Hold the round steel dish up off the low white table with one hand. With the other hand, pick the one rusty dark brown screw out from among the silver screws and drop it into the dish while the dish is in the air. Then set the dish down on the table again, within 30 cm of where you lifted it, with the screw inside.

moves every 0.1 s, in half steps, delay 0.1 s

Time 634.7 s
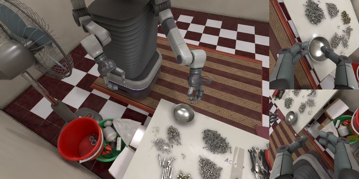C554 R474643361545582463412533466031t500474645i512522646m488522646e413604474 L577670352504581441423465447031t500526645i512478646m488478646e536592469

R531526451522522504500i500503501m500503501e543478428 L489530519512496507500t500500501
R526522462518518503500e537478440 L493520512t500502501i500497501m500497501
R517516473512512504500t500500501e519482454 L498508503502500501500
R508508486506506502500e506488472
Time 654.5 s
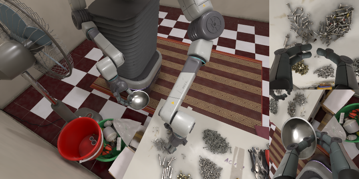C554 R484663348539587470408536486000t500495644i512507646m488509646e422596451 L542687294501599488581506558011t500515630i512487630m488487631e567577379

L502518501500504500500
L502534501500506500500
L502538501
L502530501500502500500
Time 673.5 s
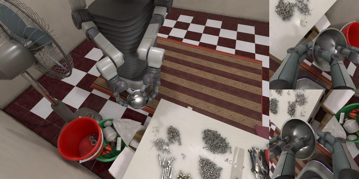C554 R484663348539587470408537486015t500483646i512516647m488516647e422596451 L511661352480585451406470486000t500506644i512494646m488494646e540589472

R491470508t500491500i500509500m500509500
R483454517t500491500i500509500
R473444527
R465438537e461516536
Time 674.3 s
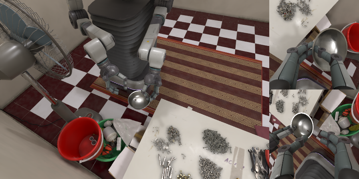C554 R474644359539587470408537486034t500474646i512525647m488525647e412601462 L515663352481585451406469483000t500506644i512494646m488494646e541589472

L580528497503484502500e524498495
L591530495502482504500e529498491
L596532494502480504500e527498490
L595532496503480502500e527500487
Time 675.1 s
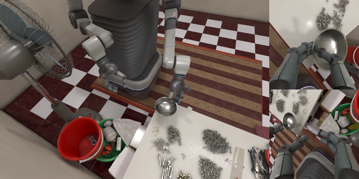C554 R474643359539587470408537486034t500474646i512525647m488525647e411601463 L552675350490586451415467458000t500506644i512494646m488494646e551589468

L579546494502484501500e518508469
L559550494502490501500e515510469
L535546496e510510473
L518534499e506508482
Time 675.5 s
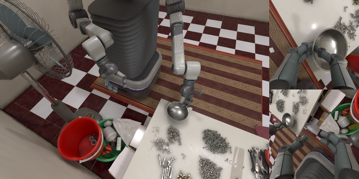C554 R474643359539587470408537486034t500474646i512525647m488525647e411601463 L566685348493587451420466450000t500506644i512494646m488494646e555590461

L508522499e502506487
L504518498t500473482m500525486e501504488
L504516498e502504491
L503510502e501502496
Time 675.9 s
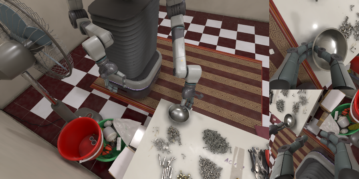C554 R474643359539587470408537486034t500474646i512525647m488525647e411601463 L569690347494587451420466450000t500506644i512494646m488494646e556592457

hold
hold
hold
hold
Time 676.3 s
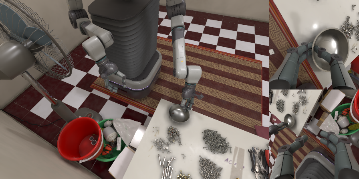C554 R474643359539587470408537486034t500474646i512525647m488525647e411601463 L569690348494587451420466450000t500506644i512494646m488494646e556592457

hold
Lt500486492i500513494m500513494
L500500500t500500499i500501500m500501500
Lt500501500i500499500m500499500
Lt500501500i500498500m500498500
Lt500501500i500498500m500498500
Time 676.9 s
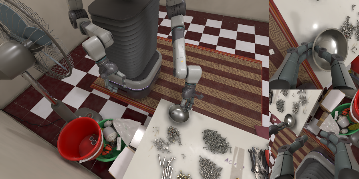C554 R474643359539587470408537486034t500474646i512525647m488525647e411601463 L569690348494587451420466450000t500509644i512494646m488493646e556592457

Lt500502500i500497500m500497500
Lt500509500i500490500m500491500
Lt500515500i500485500m500486500
Lt500514500i500485500m500486500
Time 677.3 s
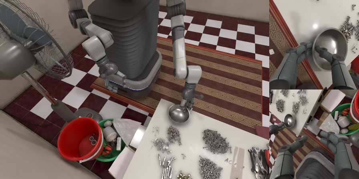C554 R474643359539587470408537486034t500474646i512525647m488525647e411601463 L569690348494587451420466450005t500512645i512490646m488489646e556592457

hold
Lt500504500m500494500
Lt500502501m500495501
Lm500495501
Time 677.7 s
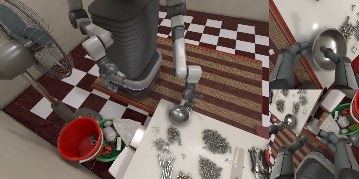C554 R474643359539587470408537486034t500474646i512525647m488525647e411601463 L569690347494587451420466450032t500526645i512475646m488478646e556592457

Lm500495501
Lm500494501
L499500502m500494502
L499494504
L501486508
L502474511m500496501
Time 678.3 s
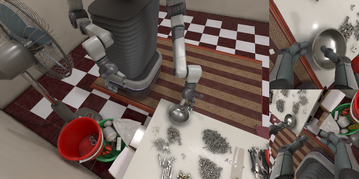C554 R474643359539587470408537486034t500474646i512525647m488525647e411601463 L569689348494587452420467450036t500527646i512475646m488472647e557591459

L500460513m500501500
L501446518m500503499e508478536
L504430525e514468545
L503424530e514464548
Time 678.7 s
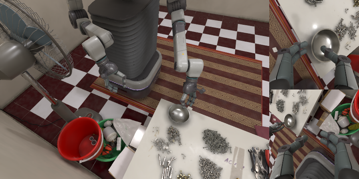C554 R474643359539587470408537486034t500474646i512525647m488525647e411601463 L569678352494587451420467450035t500527646i512475646m488474647e558587466

L503422530e511462546
L502436524m500501500e508468536
L501452516500500500500e508476526
L500474510e507486515
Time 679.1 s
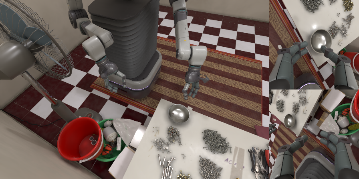C554 R474643359539587470408537486034t500474646i512525647m488525647e411601463 L570664357494587451420467450035t500527646i512475646m488474647e560581473

hold
hold
hold
hold
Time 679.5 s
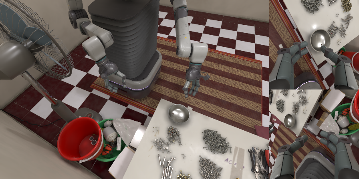C554 R474643359539587470408537486034t500474646i512525647m488525647e411601463 L570662358494587452420467450035t500527646i512475646m488475647e560579475

hold
hold
hold
hold
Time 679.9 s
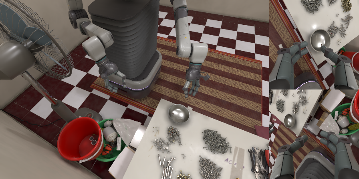C554 R474643359539587470408537486034t500474646i512525647m488525647e411601463 L570662358494587451420467450035t500527646i512475646m488475647e560579475

hold
hold
hold
hold
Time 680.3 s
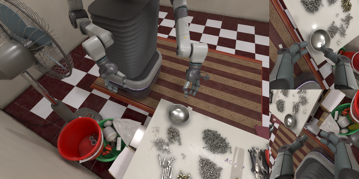C554 R474643359539587470408537486034t500474646i512525647m488525647e411601463 L570662358494587451420467450035t500527646i512475646m488475647e560579475

done
